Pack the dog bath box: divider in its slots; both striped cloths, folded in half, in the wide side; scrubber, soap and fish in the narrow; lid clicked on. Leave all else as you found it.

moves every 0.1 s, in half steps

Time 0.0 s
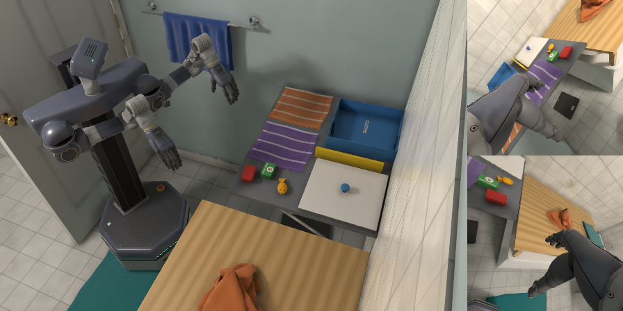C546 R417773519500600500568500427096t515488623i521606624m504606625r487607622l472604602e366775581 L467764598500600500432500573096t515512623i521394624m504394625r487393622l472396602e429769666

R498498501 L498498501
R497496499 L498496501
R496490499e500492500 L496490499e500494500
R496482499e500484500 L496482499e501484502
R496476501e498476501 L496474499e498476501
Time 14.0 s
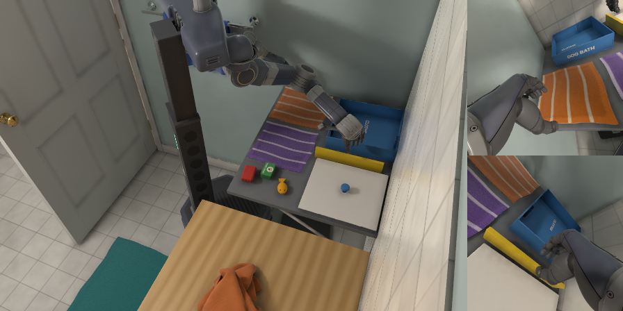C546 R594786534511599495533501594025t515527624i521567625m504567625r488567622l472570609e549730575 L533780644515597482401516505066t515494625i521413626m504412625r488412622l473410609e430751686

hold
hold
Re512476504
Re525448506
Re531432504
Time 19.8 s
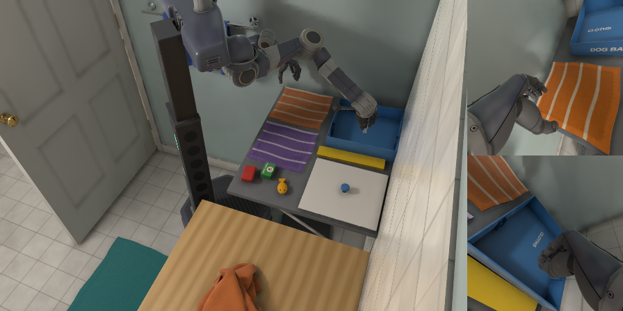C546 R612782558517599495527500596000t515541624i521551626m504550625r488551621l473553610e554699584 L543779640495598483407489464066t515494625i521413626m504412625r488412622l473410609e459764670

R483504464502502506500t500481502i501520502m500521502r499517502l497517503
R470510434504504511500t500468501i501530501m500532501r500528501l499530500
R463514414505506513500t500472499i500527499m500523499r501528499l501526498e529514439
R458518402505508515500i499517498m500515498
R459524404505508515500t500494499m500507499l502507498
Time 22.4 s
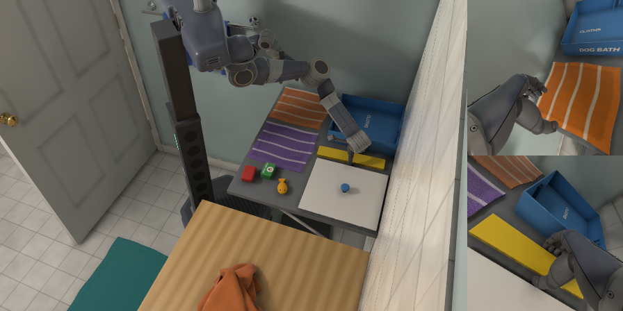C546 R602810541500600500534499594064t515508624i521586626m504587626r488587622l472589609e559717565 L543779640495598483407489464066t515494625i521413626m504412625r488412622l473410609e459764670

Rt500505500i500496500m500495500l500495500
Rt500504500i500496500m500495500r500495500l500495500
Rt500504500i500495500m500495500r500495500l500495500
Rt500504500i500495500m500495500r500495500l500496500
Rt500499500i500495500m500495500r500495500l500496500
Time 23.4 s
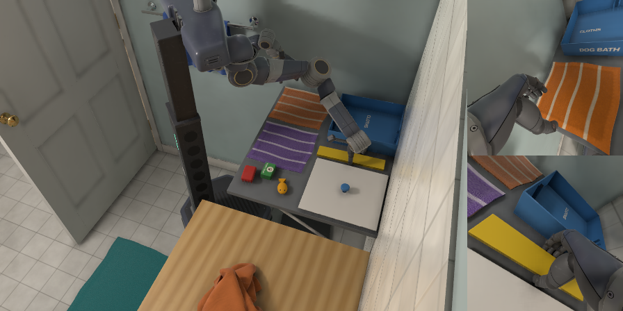C546 R602810542501600501534499594054t515510624i521580626m504579626r487579622l472571609e559716565 L543779640495598483407489464065t515493625i521413626m504413625r488413622l473412609e459764670

Rl500495500 Lt500489500m500512500r500512500
Rl500495500 Lt500489500i500511500m500512500r500512500l499506499
Rt501511499i500495499m500497499r501498499l500507500 Lt500490500i500508500m500505500r500505500l499508499
Rt501521497i500490498m500495498r501497499 Lt500492500i500506500m500505500r500505500l500504500
Rt502528495i500486498m500492498r500496499 Lt500497500i500505500m500504500r500504500l500505500
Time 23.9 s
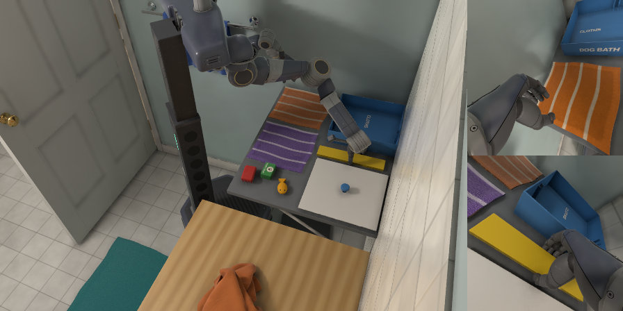C546 R602810541501600501534499594050t515513624i521578625m504578625r488578621l472574609e559716565 L543779640495598483407489464031t515476625i521430626m504429625r488429622l472427609e459764670

Rm500491498 Lt500499499i500503499m500502499l500503500
Rt501527495i500485498m500489498l500499500 Lt500494498i500505499m500502499
Lt500498500i500502500m500501500
R497498499m500490498 Lt500495499i500503499m500502500
R497486499 L497500499496496499500t501492499i500504499m500502500
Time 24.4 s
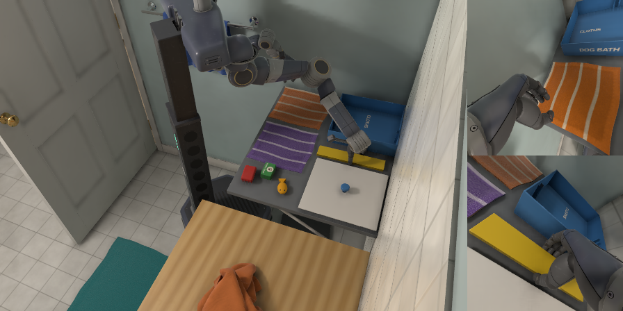C546 R601810541500600500535500594049t515513624i521578625m504578625r487577621l472574609e559716565 L544779640495598483407489464022t515471623i521435625m504433625r488431622l472430609e459764670

R497468499 L498500494490490502500t500502500i500498500m500500501
R498448501 L497500492484486502500t500505501m500499500
R498436501498500501500 L497500491480482503500i500496501m500499500
R498432501e504462518 L498500490477480502500
R496434501e504460516 L500500487477478502500
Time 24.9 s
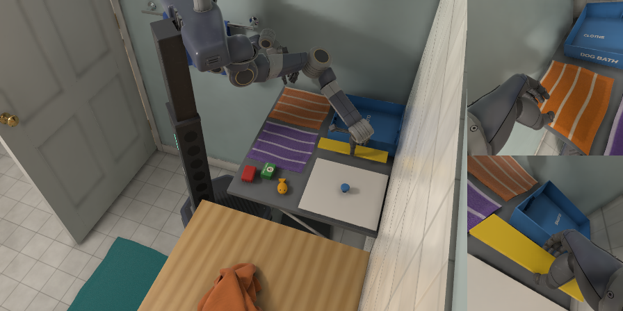C546 R601795541500600499535501594049t515513624i521578625m504577625r487577621l472574609e560709570 L544779637498594465414480453027t515474624i521432625m504432625r488431622l472430609e458765666

R491440510504500499500e500462519 L499502485475478502500
R483450519508500497500e497466522 L496502482474478503500
R470468536513500495500e494478524 L496502482474476503500
R461484550520502491500e492484524 L497502480474476503500
R458494555522504490500e491490522 L500502481474476503500
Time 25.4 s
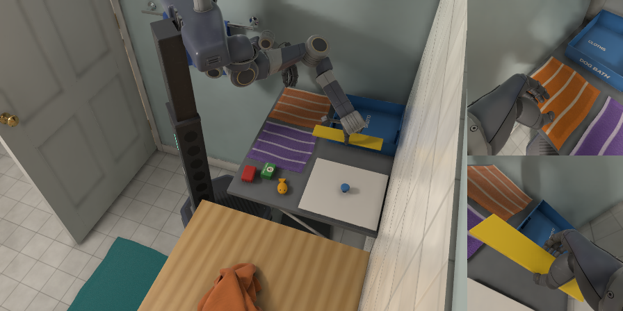C546 R595786550506599511535487593049t515513624i521578625m504577625r487577621l472574609e559701576 L544779631505582443427464442027t515474624i521432625m504432625r488431622l472430609e455767659

R456500556523504492500e492492520 L499502479474476503500
R459502557522504490500 L496504478474476503500
R458500555522502490500 L496504478474476503500
R458498553523502492500 L497502480474476503500
R458500553521504493500 L497502480474474503500
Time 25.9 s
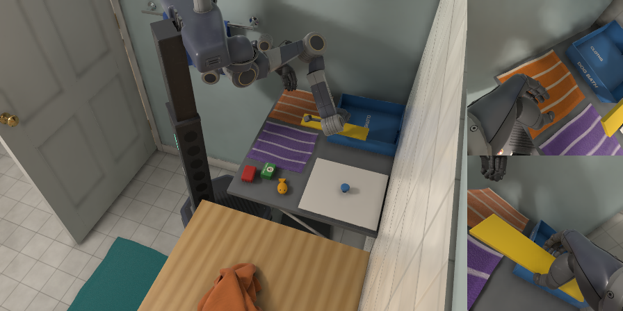C546 R584786566515594531536466587049t515513624i521578625m504577625r487577621l472574609e556700581 L545780625518566427443447438027t515474624i521432625m504432625r488431622l472430609e451769651

R460502555520504491500e485516522 L496504478474476503500
R458502555522502490500e482524526 L498504477474476503500
R458502553523502492500e475536530 L496504478474476503500
R459502553521504493500e467540537 L496504476474476503500
R461502552520504491500e461542539 L496504476475476502500
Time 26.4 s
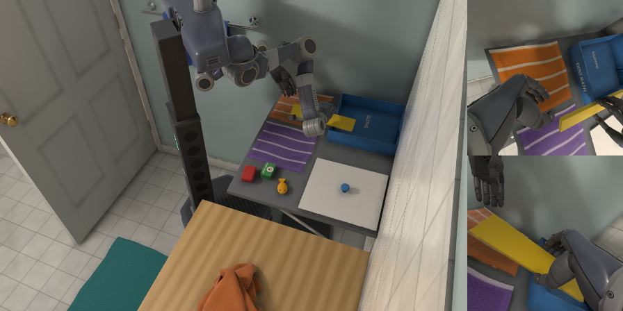C546 R574786582524585548535447577049t515513624i521578625m504577625r487577621l472574609e550707589 L545780618534547418458430442027t515474624i521432625m504432625r488431622l472430609e444768636

R463500550520502491500t500527495i499486498m501491498r501497500e460540536 L497504480477478502500
R471500538514502493500e467530527 L496502484482484502500
R481500524509502497500e480516516 L498500488488490502500
R490500512506500498500e492506507 L498500494494494500500
Re497506499
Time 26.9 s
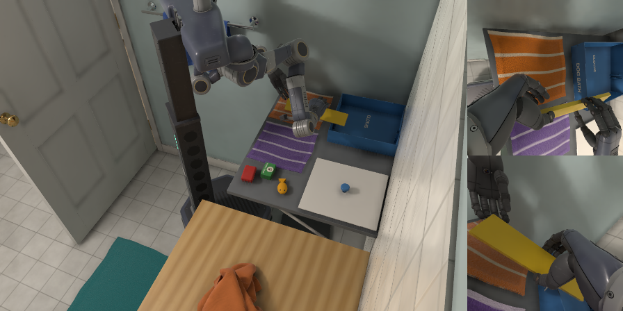C546 R569786590528578556534438571049t515513624i521578625m505578625r488577621l472574609e542714596 L545780615543537418466422447027t515474624i521432625m504432625r488431622l472430609e441766627

hold
hold
L504506482506502498500
L512512462509504495500
L517518453507504495500
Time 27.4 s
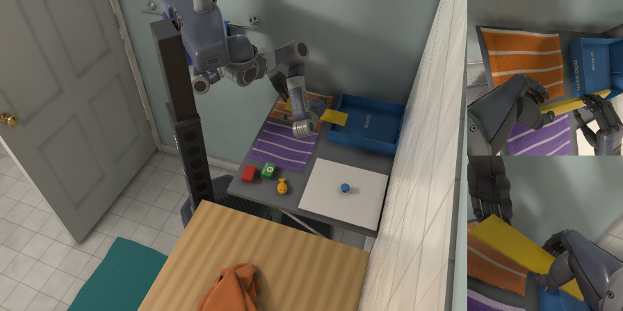C546 R569786590528578556533438571049t515513624i521578625m505578625r488577621l472574609e542714596 L547782610542539418463425445027t515474624i521432625m504432625r488431622l472430609e440766628

L521520452506502498500e515508531
L520518457e521510539
L516516467e521508546
L507510483e513504531
Le504502511
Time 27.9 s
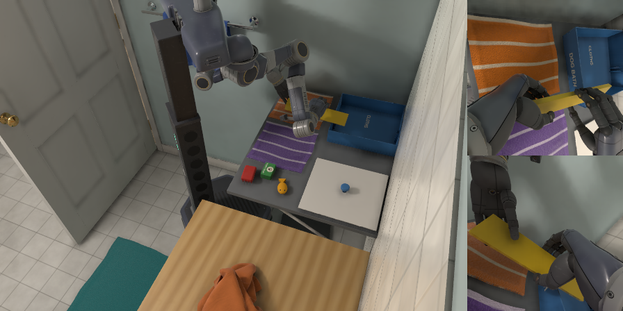C546 R569786590528578556533438571049t515513624i521578625m505578625r488577621l472574609e542714596 L552787601542541419463426444027t515474624i521432625m504432625r488431622l472430609e445768637

hold
hold
Lt500496500i500504500m500504500r500504500l500505500
Li500505500r500505500
Lt500496500i500505500m500505500r500505500l501506500
Lt500497500i500505500m500505500r500505500l501506500
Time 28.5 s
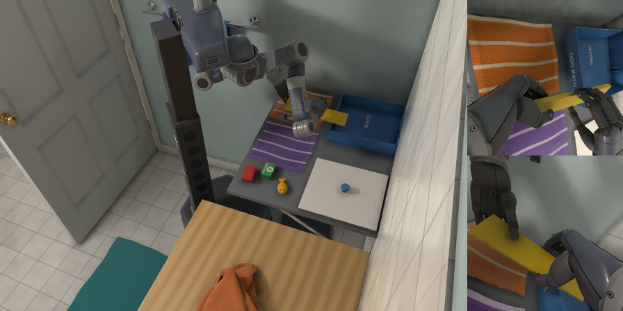C546 R569786590528578556533438571049t515513624i521578625m505578625r488577621l472574609e542714596 L552786601542541419463426444018t516470624i521437625m504437625r488437622l473436609e445768637

Lt499497500i500505500m500505500r500505500l500505500
Lt499497500i500505500m500505500r500505500l500505500
Lt500497500i500506500m500505500r500505500l500505500
Lt500496500i500501500m500505500r500505500l500505500
Lt500501500m500505500r500505500l500505500
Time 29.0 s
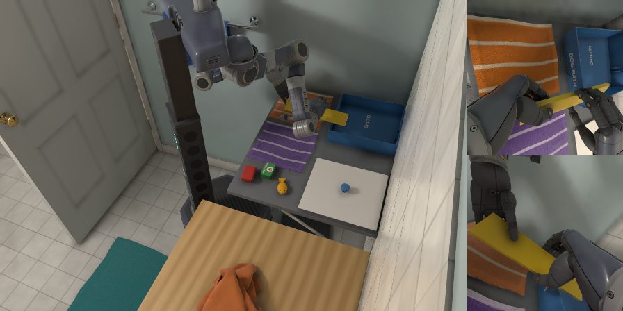C546 R569786590528578556533438571049t514513624i521578625m505578625r488578622l472574609e542714596 L552787601542541419463426444010t515467625i521441626m504444626r488445622l472444609e445768637

Lt500496499i500505499m500501500r500506500l500504500
Lt501487496i500510497m500502498
Lt502478492i499513495m500504497r500503499
Lt503476491i499513495m500505497r501504498
Li499513495r501505498l500501500
Lr501504498
Lt502477491
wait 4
Rt502527495r499496500
hold
hold
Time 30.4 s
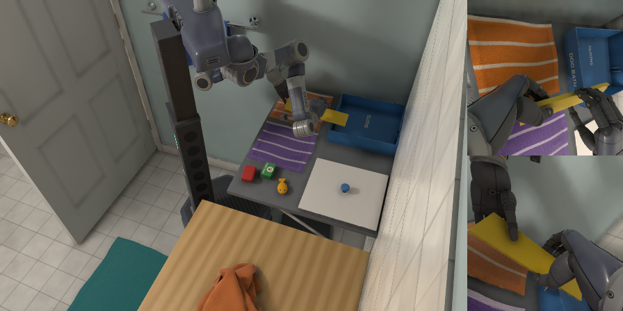C546 R569786590528578556534438571049t515513624i521578625m505578626r487577622l472574609e542714596 L552786601542541419463426444007t515466624i521443626m504445625r488448622l472448609e445768637

hold
Rt501514498i500493499m500495499r500498500
Rt499500500i500499500m500499500r501500500
Rt500499500i500502500m500502500r500502500l500502500
Rt500498500i500503500m500503500r500503500l500503500
Rt500497500i500504500m500504500r500504500l500505500
Rt500494500i500507500m500508500r500509500l500512500
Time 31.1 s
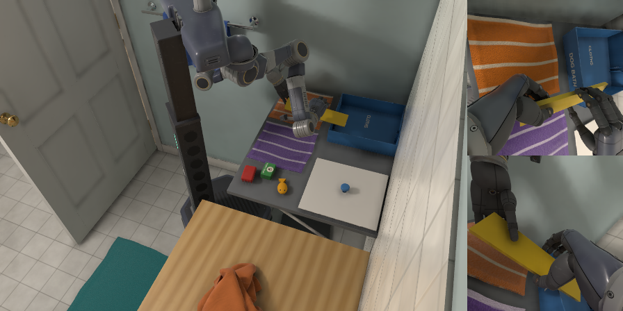C546 R569786590528578556533438571055t515510624i521580625m504580626r487580622l472576609e542714596 L552787601542541419463426444007t516466624i521443626m504445625r488448622l472448609e445768637

Rt500491500i500509500m500510500r500511500l500515499 Lt501478491i499515494
Rt500494500
Rt500498500
hold
hold
hold
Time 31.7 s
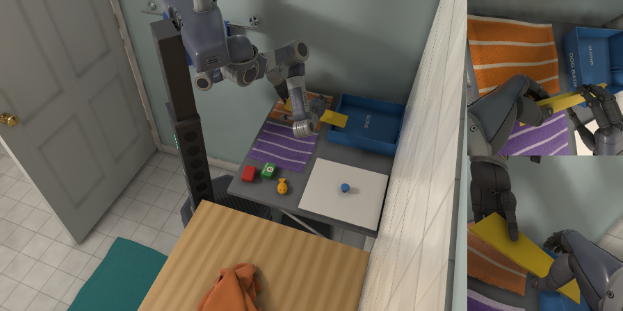C546 R569786590528578556533438571073t514502624i521590625m504591626r487591622l472592608e542714596 L552787601542541419463426444007t516466624i522443626m504445625r488448622l472448609e445768637

R497500499496500501500t501501500 L497498499501500497500
R498498501492500503500e486496515 L497498499507500495500
R499496503486498503500e470498530 L497496497514500493500
R497496503479496506500e457496541 L495494498523500487500
R497496503473496508500e450494544 L494494496526502484500
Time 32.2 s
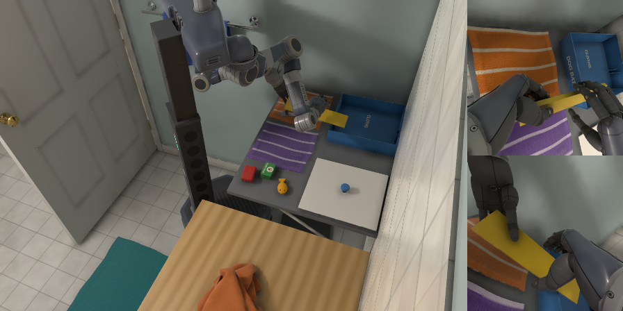C546 R569786590525584548534446577072t515503624i521590625m504591626r487591622l472592608e537714601 L552786601544547424459435436007t516466624i522443626m504445625r488448622l472448609e443768634

R497496503470496506500 L494494496528502484500
R498496505470496506500 L496494495530502483500
R498496505470498506500 L496496495530500483500t500478492m501504499
R499496504470498506500 L496498495530500483500
R498496505470498506500 L494496496530502483500
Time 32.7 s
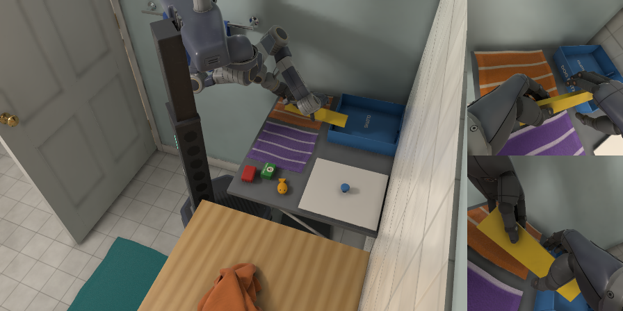C546 R569786590517596520534475591072t515503624i521590625m504591626r487591622l472592608e524708611 L551786601552560439449465421007t516466624i522443626m505445625r488448622l472448609e437766629

R497496503470500506500 L494496496530502483500
R497496503469500507500 L494496494530502483500
R498496505470500506500 L495496493528500484500
R498496505472500506500 L496496495528500484500
R499496503479500506500 L496496495522502486500
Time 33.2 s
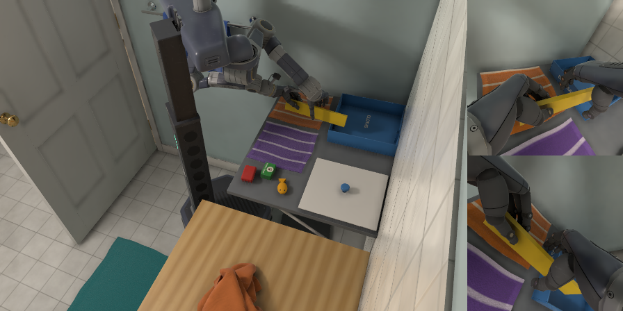C546 R568785590511599493535502594072t515503624i521590625m504591626r487591622l472592608e511703617 L551785600561566456445495417007t516466624i522443626m505445625r488448622l472448609e432764626

R498496501484500504500 L496498495516502490500
R498498501490500502500 L499498496509500495500
hold
hold
hold
hold
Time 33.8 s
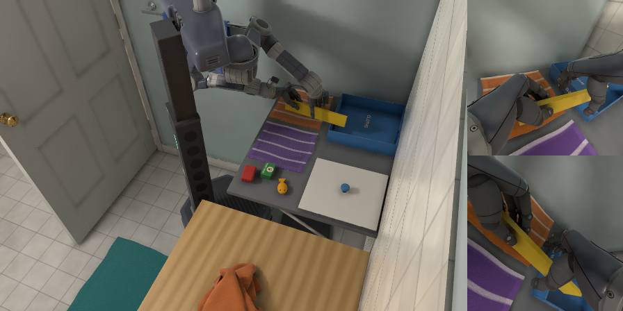C546 R568785590509599487535509593072t515503624i521590625m504591626r487591622l472592608e507703618 L551785599563566459444502417007t516466624i522443626m505445625r488448622l472448609e431764626

R499500498501500504500t500505500i500496500m500496500r501497499l500496501
R499502496502500506500i500495500m500495500r501496499l500495501
R499502496500500506500t500505500i500495500m500495500r500495500l500494500 L498500501
R499502498499500504500t500505500i500495500m500495500r500495500l500495500 Li497516493
R499500498501500502500t500505500i500495500m500495500r500495500l500495500 L497498499
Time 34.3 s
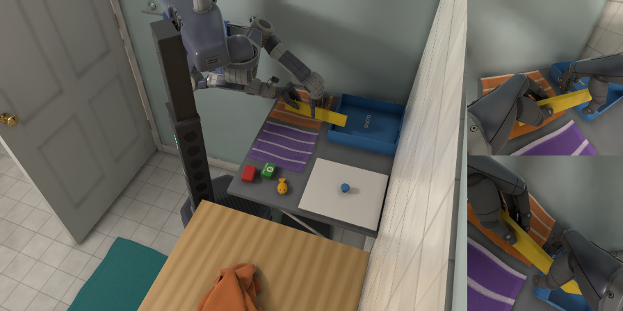C546 R568786590505599488535510593058t515510624i521583625m504584626r488585621l472584609e510703618 L551785600563566459444502417007t515466624i520443626m505445625r488448622l472448609e431764626

Rt500505500i500495500m500495500r500495500l500495500
Rt500504500i500495500m500494500r500495500l500495500 Li500515494
Rt499504500i500495500m500494500r500495500l500495500
Rt499504500i500495500m500494500r500495500l500495500
Rt500504500i500495500m500494500r500495500l500495500
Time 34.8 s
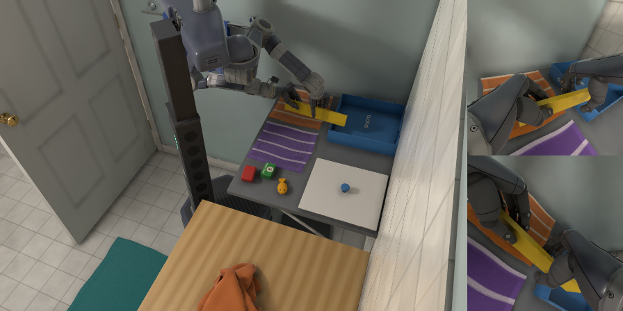C546 R568786590505599488535509593043t515517624i521575625m504575626r488577621l472575609e510703617 L551785600563566459444502417007t515466624i520443626m505445625r488449622l472448609e431764626

Rt500504500i500495500m500494500r500495500l500495500
Rt500504500i500495500m500494500r500495500l500495500
Rt500504500i500495500m500494500r500495500l500495500
Rt500504500i500495500m500494500r500495500l501495500
Rt500505500i500495500m500494500r500495500l501495500
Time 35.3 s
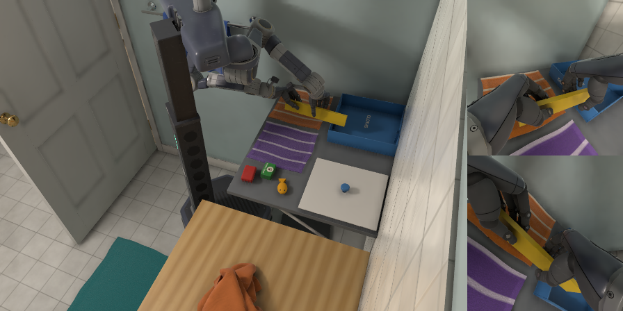C546 R568786590505599488535509593028t515522624i521567625m504565626r488569621l472567609e510703617 L551785600563566459444502417007t515466624i520443626m505445625r488449622l472448609e431764626

Rt500505500i500495500m500494500r500495500l500495500
Rt500505500i500495500m499494499r500495500l500495500
Rt500505500i500494500m499494499r500495500l500495500
Rt500505500i500494500m500494500r500495500l500495500
Rt500505500i500494500m501500500r500495500l500495500
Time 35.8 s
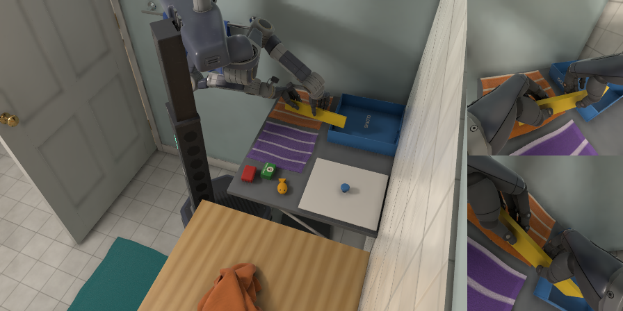C546 R568786590505599488535509593012t515530624i521559626m504556626r488561622l472559609e510703617 L550785599563566459444502417007t515466624i520443626m505445625r488448622l472448609e431764626

Rt500505500i500494500m500502500r500495500l500495500
Rt500505500i500499500r500495500l500495500
Rt500503499i500496498m500498499r500492500l500496500
Rt500508497i500493497m500496499
Rt501512495i500489496m500495498
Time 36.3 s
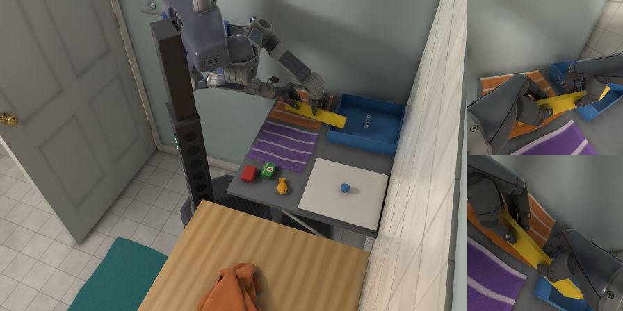C546 R568786590505599488535509593008t515533624i521557626m504556625r487552622l472553609e510703617 L551785600563566459444502417007t515466624i520443626m505445625r488448622l472448609e431764626

Rt501514496r500498499
Rt501514496r500497499
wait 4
Lt500489497i500508498m500502499r500502499
Lt501500500i500501500m500501500r500501500
Lt500501500i500499500m500498500r500499500l500498500
Rr501496498 Lt500502500i500497500m500497500r500497500l500497500
Lt500503500i500496500m500496500r500495500l500495500
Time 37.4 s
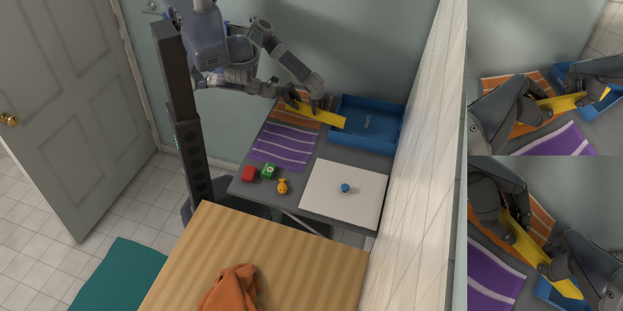C546 R568786590505599488535509593008t516533624i522557626m504555624r487551622l472553609e510703617 L551785600563566459444502417012t515469624i520441626m505443626r488446622l472446609e431764626

Lt500507500i500492500m500491500r500489500l500492500
Lt500514500i500485499m500484500r500480500l501483500
Lt500520500i500479499m500479500r500477500l500475500
Lt500519500i501480499m500483500r500477499l500474500
Lt500511500i501487500m499486500r500487500
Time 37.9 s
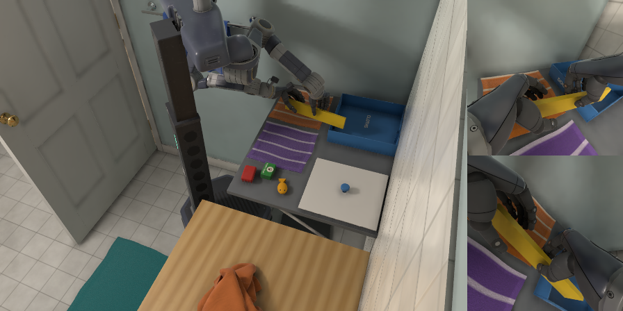C546 R568786590505599488535509593008t516533624i522557626m504555624r487551622l472553609e510703617 L551785600563566459444502417059t515491625i521416625m505418626r487416622l472414610e431764626

Lr500493500
Lr500498500l501498499
hold
hold
R500496500e504490501 L492494503
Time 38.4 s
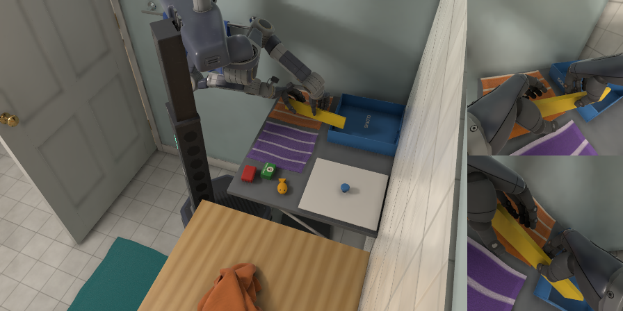C546 R568786590505599488535509593008t516533624i522557626m504555624r487551622l472553609e510703617 L550785600563566459444502417066t515493625i521413626m504413626r487412622l474414610e431764626

R504492499 L481482511l499497499
R513486495t499514496 L470470523503500501500
R523482494 L462462535503502503500
R536484489502498499500 L466468542509504507500
R555490487503496497500 L481482543517506517500
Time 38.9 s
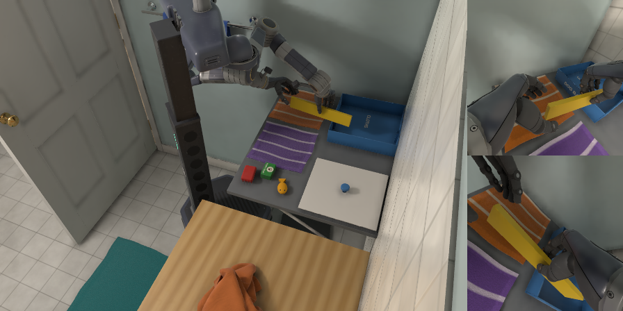C546 R575782588506599489534508594008t516533624i522557626m504555624r487551622l472553609e515701616 L542778608559571461442503418066t515493625i521413626m504413626r487412622l473414610e423761626

R566498483505496496500e559510475 L494494543521510524500
R572500481505496496500e565506468 L500500542522512526500
R572498481504494494500e562508465 L501504544522512526500
R568498482504494494500e559512462 L499504545524512525500
R568498482505496496500e556510461 L499504545524512525500
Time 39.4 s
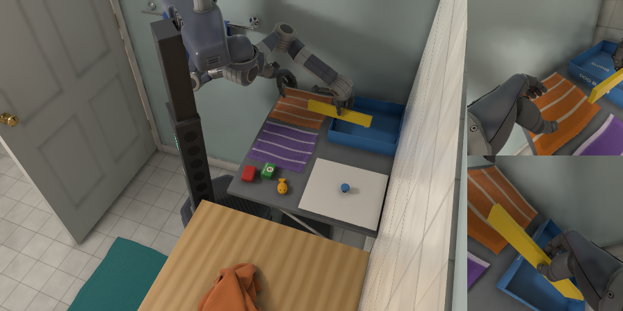C546 R593782584509599493530504595008t516533624i522557626m504555624r487551622l472553609e531704608 L542779620538588472434504425066t515493625i521413626m504413626r487412622l473414610e434766633

R568500482505496496500e555512457 L499504545522510526500
R570500481506494494500e553510453 L499504545522510526500
R570498481506494494500e552508449 L500506547522512526500
R568498482504496494500e549504448 L499506545521512524500
R564498483504496494500 L498504543521510522500
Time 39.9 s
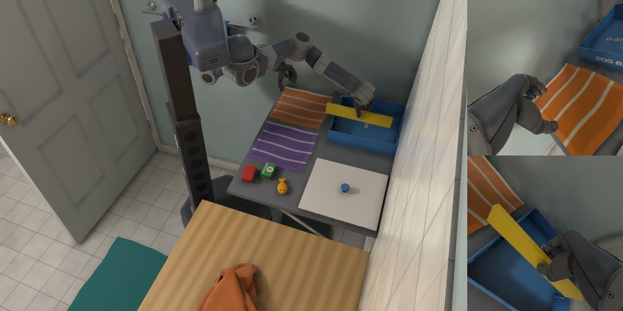C546 R615783579514599499525498597008t516533624i522556626m504555624r487551622l472553609e546706595 L541781634511599490425502434066t515493625i521413626m504413626r487412622l473414610e451769649

R552498485504496494500 L498504535518508519500
R536498489 L498502524514506514500
R519498495 L498500513510504509500
R506496498
L498500501500500500500
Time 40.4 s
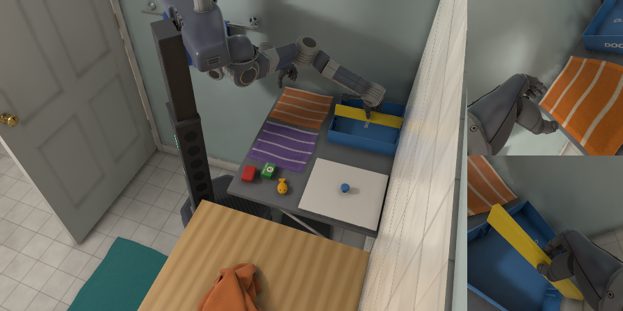C546 R622783577515599500523496597008t516533624i522556626m504555624r487551622l472553609e551708587 L541781639501600499422500437066t515493625i521413626m504413626r487412622l473414610e459768656

L498498501
R498498501
R498498501502498499500
hold
R497498499500500500500
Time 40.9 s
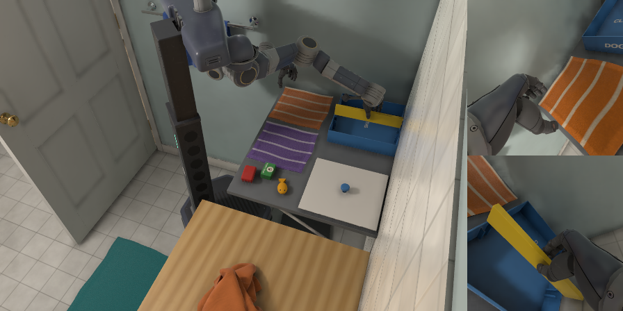C546 R622783577516599501523495597008t516533624i522556626m504555624r487551622l472553609e551708587 L541781639501600499422500437066t515493625i521413626m504413626r487412622l473414610e459768656

R498500501497500499500
R501504502492500496500
R503508501490500497500t499514495m501499500r501496498
R500510500493500498500
R498512501496500499500
